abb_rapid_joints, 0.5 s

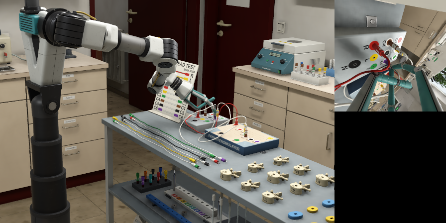R joints 76 13 -118 73 34 -80 119, 769 -142 74, 61 -50 -61, 54 -31 78, 38, tips 0 53 154, 7 9 198, -7 9 199. Torso joints 486. Base. Camera -838 -1829 763, 60 75 -28, 79 -62 2
MoveAbsJ [76.2,12.7,-118.1,73.0,33.8,-80.2,119.0], vmax, fine, tool0;
g_MoveTo 38.0;
Set_thumb [0.0,53.1,154.1];
Set_index [6.5,9.5,198.3];
Set_middle [-7.2,9.0,199.2];
Set_torso [485.6];
Set_base [0.0,0.0,0.0];

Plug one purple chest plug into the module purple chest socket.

MoveAbsJ [74.5,12.0,-118.3,71.0,33.6,-78.7,119.1], vmax, fine, tool0;
g_MoveTo 26.1;
Set_index [-1.7,1.6,195.3];
Set_middle [2.3,2.9,195.8];
Set_base [-0.1,-0.2,0.0];
